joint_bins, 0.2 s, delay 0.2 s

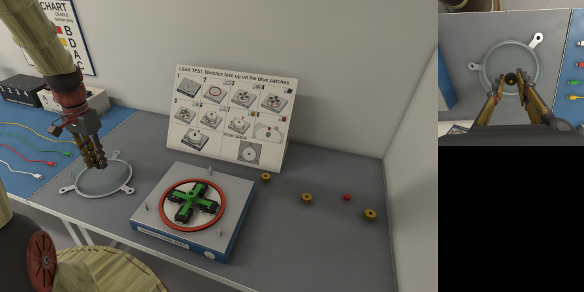R joints -52 20 38 90 0 32 40, 367 434 855, 0 0 -100, -21 98 0, 28. Torso joints 234. Base. Camera 66 -241 1393, 65 45 -61, 56 -83 -3

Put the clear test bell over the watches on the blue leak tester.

128 125 127 130 128 131 128 0 128 128 128 128
